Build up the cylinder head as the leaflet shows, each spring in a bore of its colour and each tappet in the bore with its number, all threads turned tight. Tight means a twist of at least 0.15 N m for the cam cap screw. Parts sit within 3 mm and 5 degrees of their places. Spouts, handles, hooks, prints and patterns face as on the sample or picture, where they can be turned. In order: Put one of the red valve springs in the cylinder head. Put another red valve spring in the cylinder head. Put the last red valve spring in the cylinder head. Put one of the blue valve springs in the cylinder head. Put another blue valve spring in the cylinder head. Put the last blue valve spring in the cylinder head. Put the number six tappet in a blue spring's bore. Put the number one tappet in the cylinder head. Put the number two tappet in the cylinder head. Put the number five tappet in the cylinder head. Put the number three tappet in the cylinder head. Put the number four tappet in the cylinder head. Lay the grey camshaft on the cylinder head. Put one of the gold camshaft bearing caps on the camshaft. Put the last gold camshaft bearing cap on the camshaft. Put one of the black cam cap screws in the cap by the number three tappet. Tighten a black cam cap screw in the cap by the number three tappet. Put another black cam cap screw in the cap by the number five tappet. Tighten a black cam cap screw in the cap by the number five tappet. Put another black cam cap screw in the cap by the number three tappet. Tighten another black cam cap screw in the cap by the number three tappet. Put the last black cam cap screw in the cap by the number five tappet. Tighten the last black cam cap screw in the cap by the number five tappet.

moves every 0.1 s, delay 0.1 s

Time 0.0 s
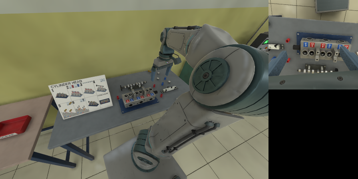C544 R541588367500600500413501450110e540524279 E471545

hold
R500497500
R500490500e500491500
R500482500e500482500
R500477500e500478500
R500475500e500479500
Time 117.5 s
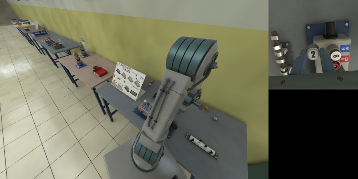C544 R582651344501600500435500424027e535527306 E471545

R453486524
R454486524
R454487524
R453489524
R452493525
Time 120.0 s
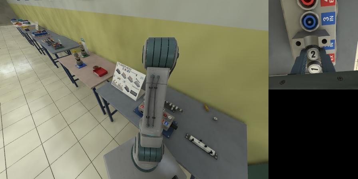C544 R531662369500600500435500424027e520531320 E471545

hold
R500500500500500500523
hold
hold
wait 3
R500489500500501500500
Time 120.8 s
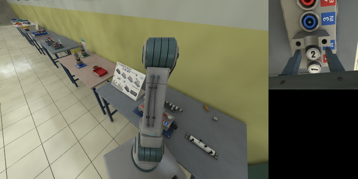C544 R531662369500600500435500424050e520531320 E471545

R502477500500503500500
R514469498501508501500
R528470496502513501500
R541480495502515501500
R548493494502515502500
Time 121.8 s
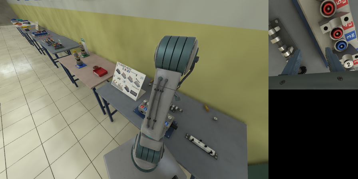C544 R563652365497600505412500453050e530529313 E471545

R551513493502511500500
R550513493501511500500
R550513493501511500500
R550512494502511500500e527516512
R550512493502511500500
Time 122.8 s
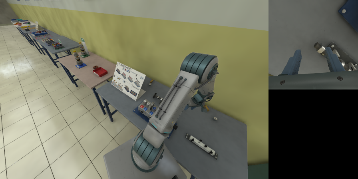C544 R621666358499599512400500495050e564548325 E471545

R550513493502511499500
R551513494502511499500
R551512493502511500500
R551512493502512499500
R550513493502512499500
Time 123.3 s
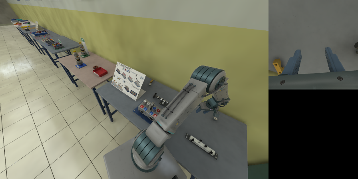C544 R645672355502599515401500513050e577560325 E471545

R550513493502511499500
R551512493502511499500
R550512493502511499500
R548512494501510499500
R539510495501508499500
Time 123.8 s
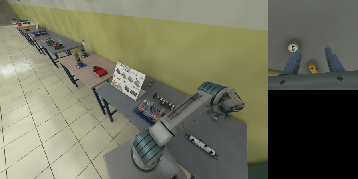C544 R672679351506598517406500534050e593580323 E471545

R528507497501506499500
R515502498501504499500
hold
hold
hold
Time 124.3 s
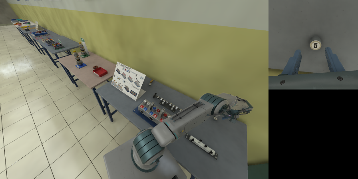C544 R685682349508598518410500543050e600594319 E471545

R498509502
R496517503
R496520503
R498516502
R499510501
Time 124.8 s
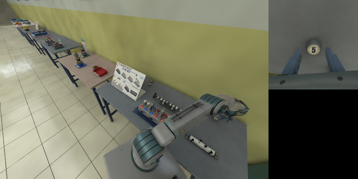C544 R684688350509598518410500543050e600597320 E471545

hold
R500500500
hold
R500500500500500500460
R500499500500500500460
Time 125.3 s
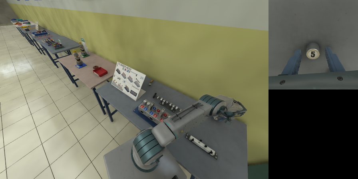C544 R684691351509598518410500543048e600598320 E471545

R500500500500500500468
hold
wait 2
R498488500500498500500
R494476500500496500500
R480469500500491500500e486461505
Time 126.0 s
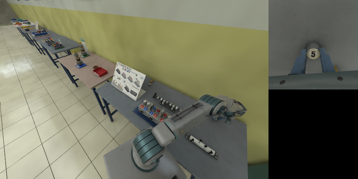C544 R683689350508598518409500542027e600597320 E471545

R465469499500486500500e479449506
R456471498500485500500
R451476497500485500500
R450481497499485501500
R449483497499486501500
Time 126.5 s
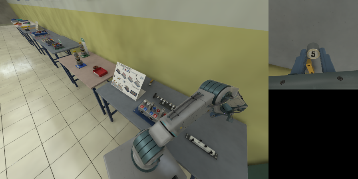C544 R666674350505598520402501521027e589571321 E471545

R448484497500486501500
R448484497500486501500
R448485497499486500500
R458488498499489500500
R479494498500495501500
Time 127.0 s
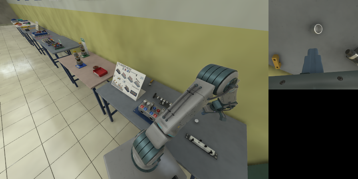C544 R638665348500598520400501494000e574551317 E471545

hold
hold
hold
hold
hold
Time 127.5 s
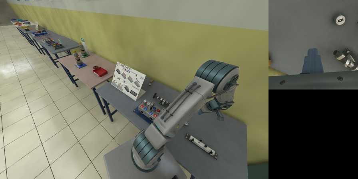C544 R633664348498598520401500490000e571548315 E471545

R493506497498498500540
R485513493496495499540
R476522489494492499535
R471527486492490499500
R468530484491490498500
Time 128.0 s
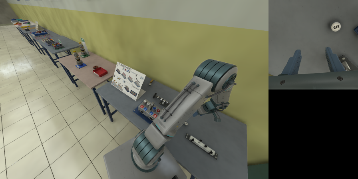C544 R627669345498599515401500483050e570548317 E471545

R469528485491490498500
R475522488493492498500
R483516491495494498500
R491508495
R497502498499499500500
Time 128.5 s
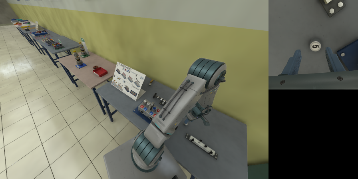C544 R613682338500600501405501467050e567549323 E471545

hold
hold
R501509501
R501517502
R501520502
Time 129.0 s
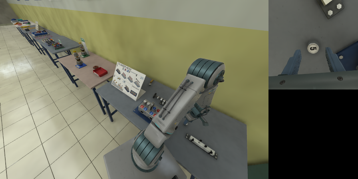C544 R613684338500600500406500467050e568550324 E471545

R500517501
R499510500
hold
R500500500
hold
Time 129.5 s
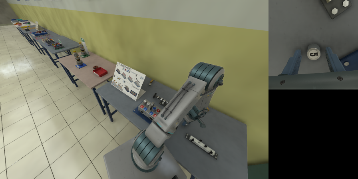C544 R613691338500600500406500467050e572555326 E471545

R500500500500500500460
R500500500500500500460
R500500500500500500460
R500500500500500500490
R500500500500500500490
R500500500500500500490
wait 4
R500488500500499500500
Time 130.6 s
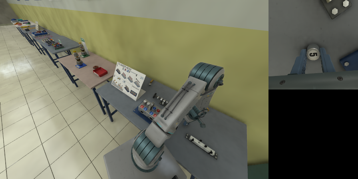C544 R613691338500600500406500467027e572555326 E471545

R499476500500498500500
R494463500500495500500
R489455501500492500500
R481453502500490500500
R473456502500489500500
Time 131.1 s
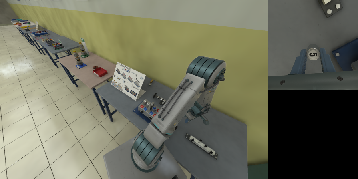C544 R610677338501600500408501460027e563545321 E471545

R466462504500490500500
R461467504499490501500
R457472504499490501500
R455475505500491501500
R453479505500491500500
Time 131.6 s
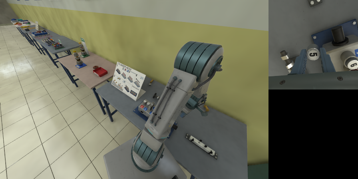C544 R592657340501600500418500443027e543531310 E471545

R451483505500490500500
R451490505500489501500
R454498504500489501500
R468509503500490501500
R483516502500493500500
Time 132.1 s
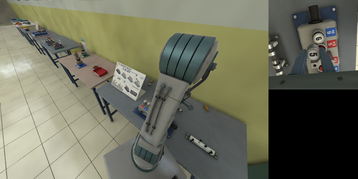C544 R566650342500600500430501429027e529524299 E471545

R494512502500496500500
hold
hold
hold
R501503500
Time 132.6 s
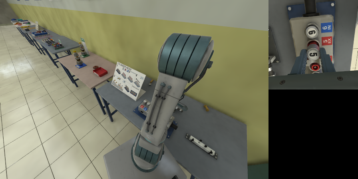C544 R562654343500600500435500424027e529525302 E471545

R500507500
R500509500
R500508500
R500508499
R500509499
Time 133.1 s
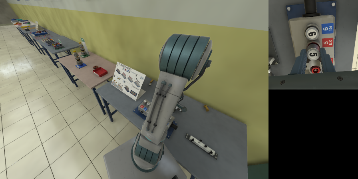C544 R562658343500600500435500424027e530526305 E471545

R500510500
R500509500
R500505500
hold
hold
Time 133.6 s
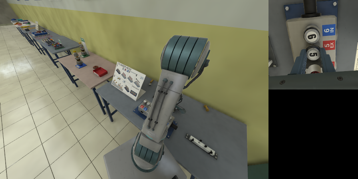C544 R562662343500600500435500424027e533527308 E471545

R500500500
R500500500500501500523
hold
R500500500500500500500
hold
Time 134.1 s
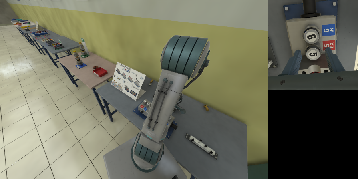C544 R562662343500600500435500424050e533527308 E471545

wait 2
R501488500500501500500
R505476502500503501500
R518470508501508501500
R533471516501513501500
R543476522501514502500
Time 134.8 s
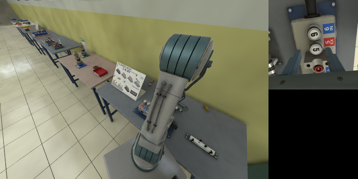C544 R565654344500600501431500428050e531525303 E471545

R546482523502513502500
R548486523502513501500
R549488523501513500500
R549490523501512500500e519514525
R549491523502512501500
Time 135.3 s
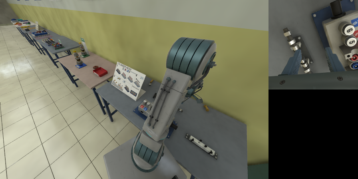C544 R590644356498600503415500448050e539529311 E471545

R549490524502512501500
R549490523502512500500
R548490523502512500500
R546491523502512500500
R539493519502509500500
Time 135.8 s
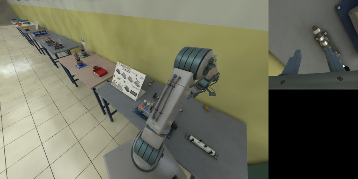C544 R616639369497600507405499468050e551540323 E471545

R528495513502506500500
R514497506501504499500
hold
R500499501
hold
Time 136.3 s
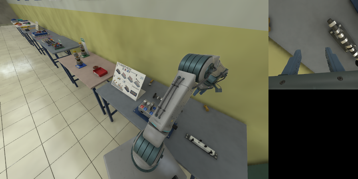C544 R628636375498600509402500478050e559546327 E471545

B500500501
B501500508
B504500522
R499500501 B507500539
R498500502 B509500553
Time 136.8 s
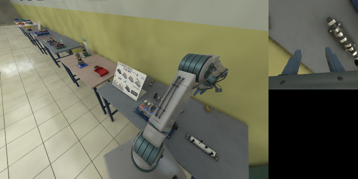C544 R628636375498600509402500478050e558546328 E471545

R498500502 B510501563
B511501570
R499500500500499500500 B512501573
B512501572
B512501569
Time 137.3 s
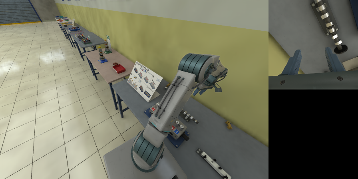C544 R628636376498600509403500477050e557546329 E471545

B511501562
B509501551
B506500537
R501500498 B504500521
hold
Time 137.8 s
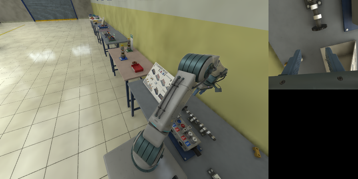C544 R628636375498600509403500477050e559546327 E471545

R502500499500501500500 B506500495
B515500488
B526500481
B535499475
R499500500 B544499468
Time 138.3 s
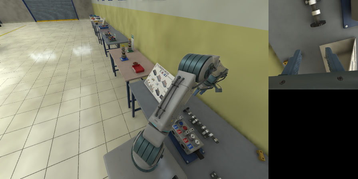C544 R628636375498600509402500478050e559546328 E471545

B551498463
R500500501 B557498460
R500500501 B562498457
B567497456
B569497452
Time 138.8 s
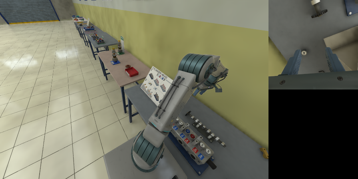C544 R628636375498600509402500478050e559546327 E471545

B570497452
B569497453
B567497454
B564497456
B559498460
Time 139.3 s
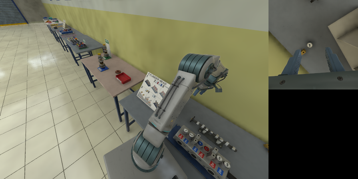C544 R628636375498600509402500478050e558546329 E471545

B553498464
B546498469
B538499474
B530499481
B520499487
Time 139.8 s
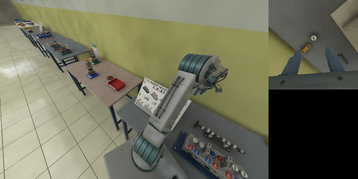C544 R628636375498600509402500478050e559546327 E471545

R500500500 B510499493
hold
R500499499
hold
hold
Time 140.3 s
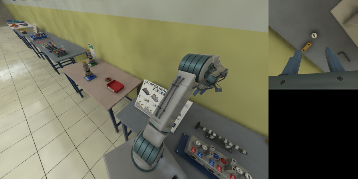C544 R628636375498600509402500478050e559546327 E471545

hold
B500500500
E491501
E468505
E436511
E402516
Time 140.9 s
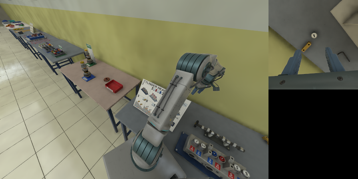C545 R623636380498600509403500474050e555546330 E469545

E376520
E361522
E360523
E373521
E398517
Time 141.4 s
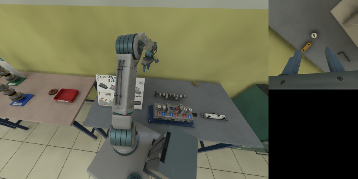C550 R512634424493600506437500423050e486544344 E433551

E433511
hold
hold
hold
hold
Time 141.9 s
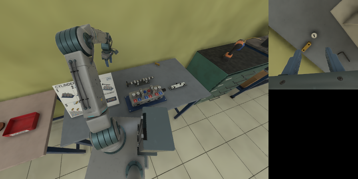C554 R441633416491600503469500405050e447543332 E412554

hold
hold
R490504499500503500500
R479510498500506501500
R466516497500508501500
R459519497501510501500
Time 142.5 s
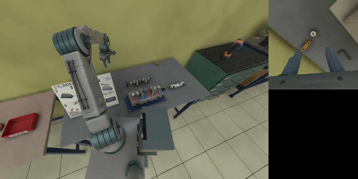C554 R436635416491600504465500406050e444544332 E411554

R455521496501512501500
R454521496501513501500
R454521496501512501500
R455522496501512502500
R455522496501512502500
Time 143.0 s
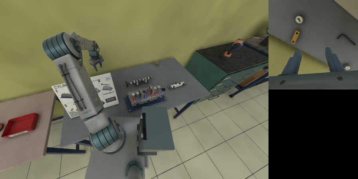C554 R413646413490599507446501416050e432549331 E411554

R455521497501512501500
R454521497501512501500
R454521496501512501500
R454521496502512501500
R454521497502512501500
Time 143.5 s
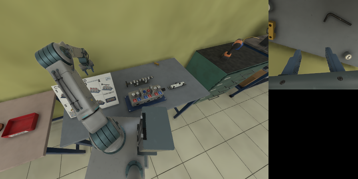C554 R388658411490599511428500430050e417558331 E411554

R454521496501512502500
R455522496501512502500
R455521497502512501500
R455521497502512501500
R455521496501512501500
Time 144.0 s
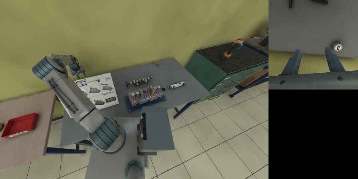C554 R361670409491598516413500450050e400577328 E411554

R458520497501512501500
R465517497501509501500
R476512498501506500500
R488505499501503500500
R496501499
